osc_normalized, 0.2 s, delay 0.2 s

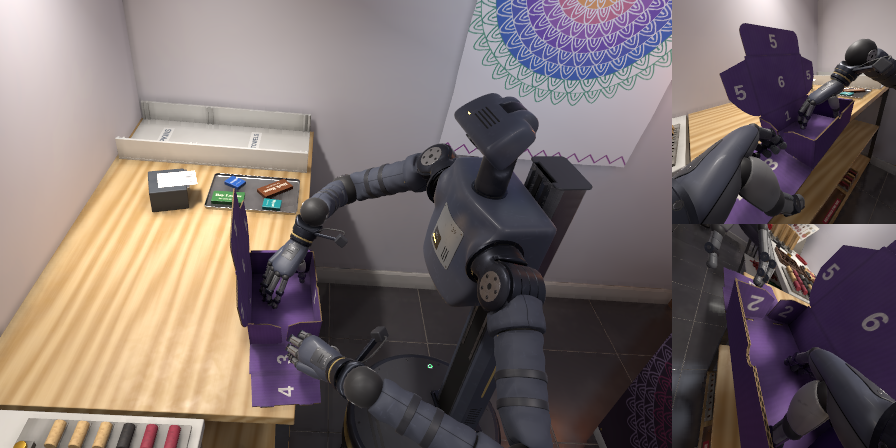R 484 -51 865, 3 2 -100, 70 71 3, 96, tips 15 -12 123, 22 106 124, 5 105 125, -13 107 122, -28 103 103. L 438 171 908, -11 -59 -80, -81 52 -27, 70, tips 15 -5 125, 21 -89 126, 4 -89 125, -12 -90 121, -28 -91 108. Base. Camera 588 858 1834, -18 -76 -62, -98 15 9

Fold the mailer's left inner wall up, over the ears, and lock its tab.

[0.000, 0.000, 0.000, 0.000, 0.000, 0.000, -0.81, 0.000, 0.000, 0.000, 0.000, 0.000, 0.000, -0.002, 0.008, -0.003, 0.000, 0.000, 0.000, 0.000, 0.000, 0.000, -0.019, 0.117, -0.038, -0.025, -0.187, 0.075, -0.45, 0.000, 0.000, 0.000, 0.000, 0.000, 0.000, 0.000, 0.000, 0.000, 0.000, 0.000, 0.000, 0.000, 0.000, 0.000, 0.000, 0.000, 0.000]
